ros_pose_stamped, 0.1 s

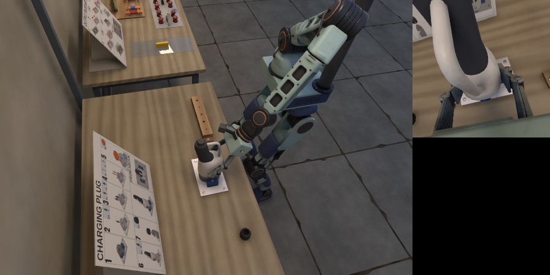R 452 334 84, 59 0 -80, -1 -100 -1, 73. Base. Camera 646 880 999, -18 -58 -79, -97 24 4
pose: {position: {x: 0.4516, y: 0.3344, z: 0.0840}, orientation: {x: -0.950, y: 0.004, z: -0.313, w: 0.001}}
gripper: {position: 0.0732}
base: {forward: 0.0000, left: 0.0000, turn_left: 0.000}

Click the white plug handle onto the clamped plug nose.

pose: {position: {x: 0.4524, y: 0.3345, z: 0.0880}, orientation: {x: -0.950, y: 0.002, z: -0.313, w: -0.003}}
gripper: {position: 0.1004}
base: {forward: 0.0000, left: 0.0002, turn_left: 0.000}
